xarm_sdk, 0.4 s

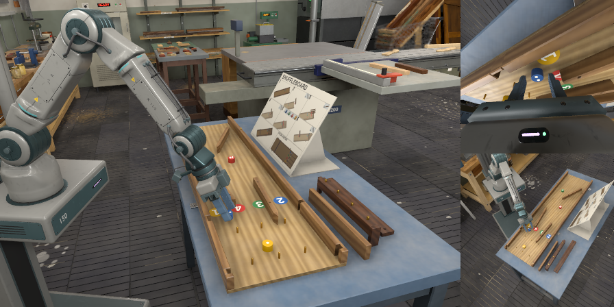R 637 -22 884, 42 -2 -91, 4 100 0, 46. Base. Camera 761 -797 1419, -13 90 -42, 99 13 -3
arm.set_servo_cartesian([636.9, -21.7, 884.4, -179.8, 25.1, 177.6])
arm.set_gripper_position(356)
base.move(0.0, 0.0, 0.0)

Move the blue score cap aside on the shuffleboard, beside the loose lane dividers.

arm.set_servo_cartesian([636.7, -20.3, 875.5, -179.8, 25.2, 177.4])
